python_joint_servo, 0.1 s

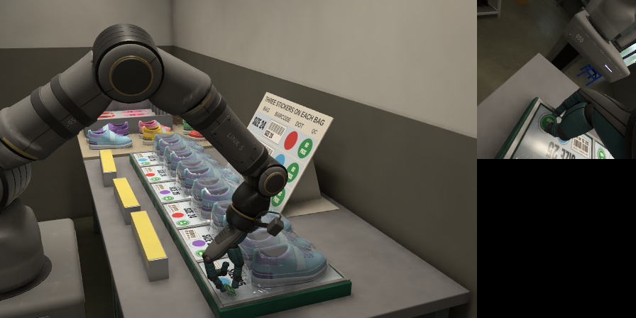R joints 19 46 23 95 -12 67 -160, 428 -7 22, 20 -5 -98, -96 21 -20, 2, tips 13 28 104, 13 50 106, 5 37 63. Torso joints 582. Base. Camera 165 -724 505, 35 89 -30, 93 -36 1
arm.servo_j([0.337, 0.807, 0.404, 1.663, -0.212, 1.165, -2.786])
arm.gripper.move(0.002)
arm.move_thumb(0.013, 0.028, 0.104)
arm.move_index(0.013, 0.050, 0.106)
arm.move_middle(0.005, 0.037, 0.063)
torso.move(0.582)
base.move(0.000, 0.000, 0.000)

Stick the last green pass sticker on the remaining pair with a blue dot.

arm.servo_j([0.320, 0.942, 0.396, 1.481, -0.193, 1.362, -2.813])
arm.gripper.move(0.003)
arm.move_thumb(0.013, 0.028, 0.105)
